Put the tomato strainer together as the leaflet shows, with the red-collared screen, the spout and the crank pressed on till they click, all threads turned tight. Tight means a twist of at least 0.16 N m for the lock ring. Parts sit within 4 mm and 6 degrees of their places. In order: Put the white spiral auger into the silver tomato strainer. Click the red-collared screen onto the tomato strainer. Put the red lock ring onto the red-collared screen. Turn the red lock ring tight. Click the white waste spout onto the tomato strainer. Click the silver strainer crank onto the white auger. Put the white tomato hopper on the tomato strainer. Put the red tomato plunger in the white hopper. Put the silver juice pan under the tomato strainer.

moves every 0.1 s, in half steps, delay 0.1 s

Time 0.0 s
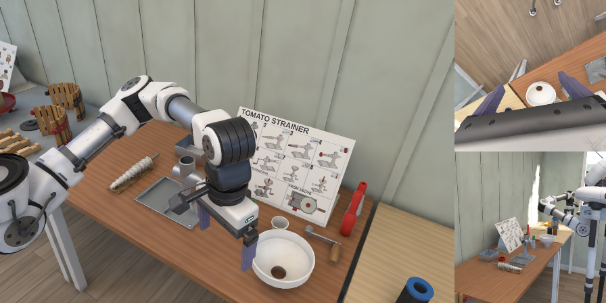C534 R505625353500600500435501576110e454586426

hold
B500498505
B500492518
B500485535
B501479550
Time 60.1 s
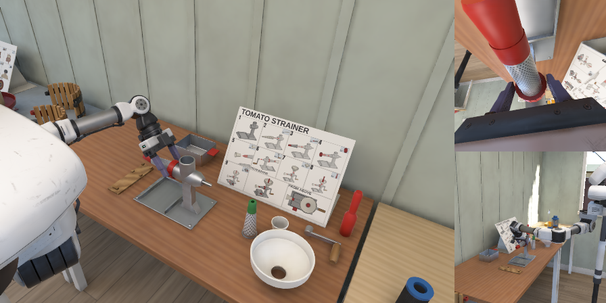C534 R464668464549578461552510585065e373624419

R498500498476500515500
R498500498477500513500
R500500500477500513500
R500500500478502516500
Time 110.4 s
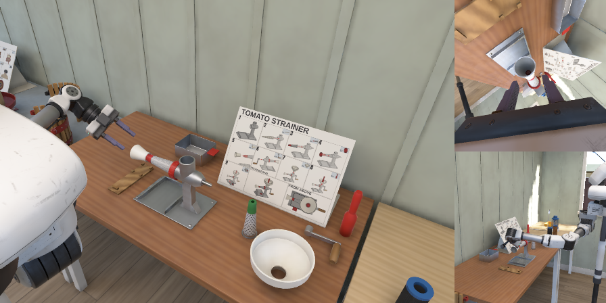C534 R425654486577562486550454573048e359630406

R594446463533520517500
R601456460531520517500
R606468461529522518500
R610476462527522518500
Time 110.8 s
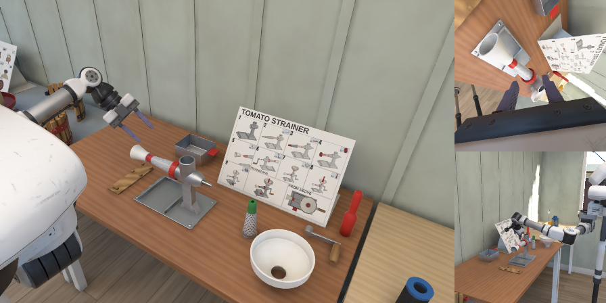C534 R444642478566575492567447552048e359620407

R612482463525522518500
R612488463523520517500
R612496463521520517500
R612502463521522517500
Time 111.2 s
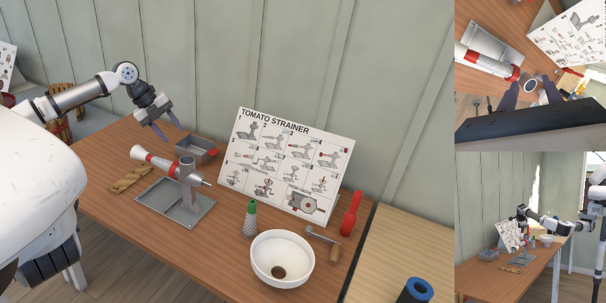C534 R469638469554584497581449529048e368609415

R614508463519522516500e580470546
R614514463519522516500
R614520465517522516500
R612524465515520515500
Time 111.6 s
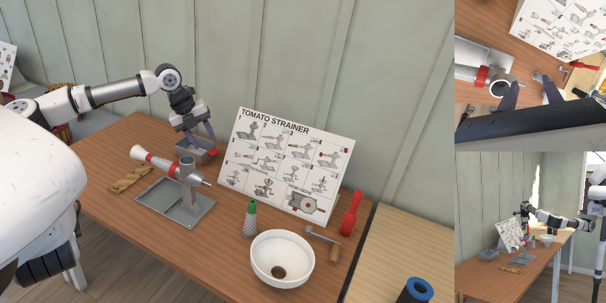C534 R494640461542591502590458508048e386602425

R610530464515520515500
R610534464515520515500
R609538466513520517500
R608542466511520517500
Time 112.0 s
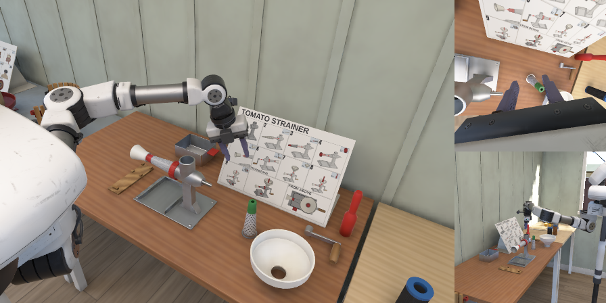C534 R518646453532595507594469489048e411597431

R606550463511520515500
R604554465511518515500
R601558466509518514500
R597564466507516514500
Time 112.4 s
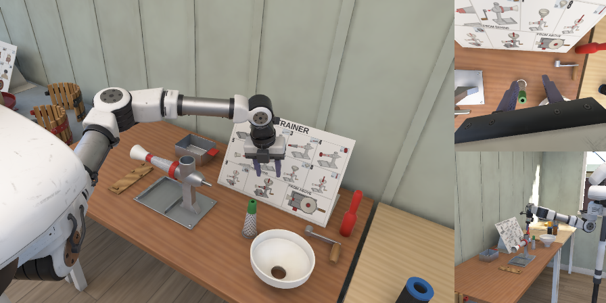C534 R542657445521597511595483472048e439598432

R595568465507516514500
R591572464508516512500
R580568468506512509500
R565562473504510509500
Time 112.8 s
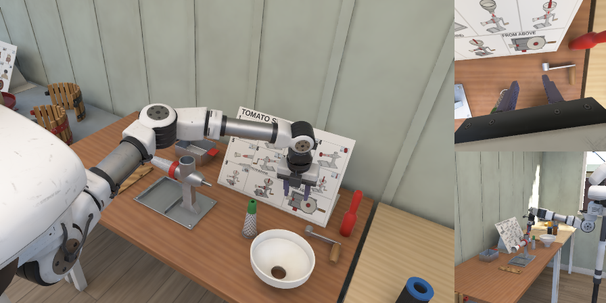C534 R563671437512598514591495460048e466605424

R545548481503508507500
R529532488502504502500
R513514497
R504504499
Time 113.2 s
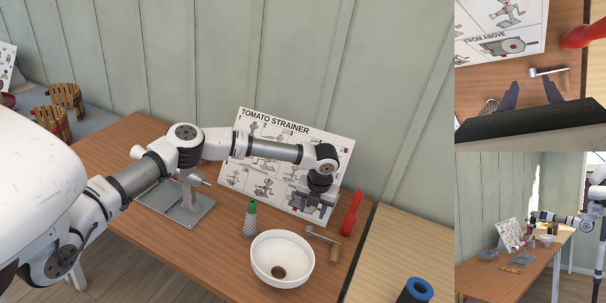C534 R574681432507599516589500455048e480612417

R500502500
hold
hold
hold
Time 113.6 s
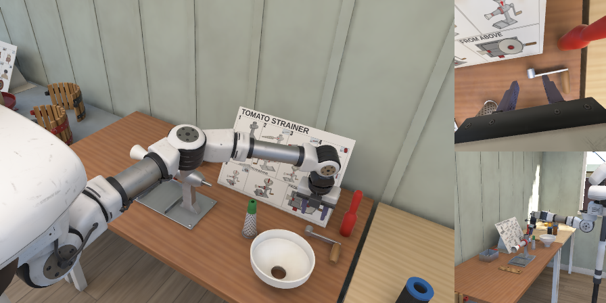C534 R575682432508598516589500455048e480612416

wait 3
R502524502
R503550507
R504566509
R506566509
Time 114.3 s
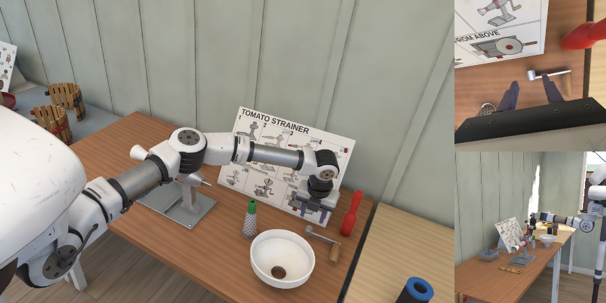C534 R575687433508598516589500455048e481615416

R504558509
R503548507
R503534505
R502520502
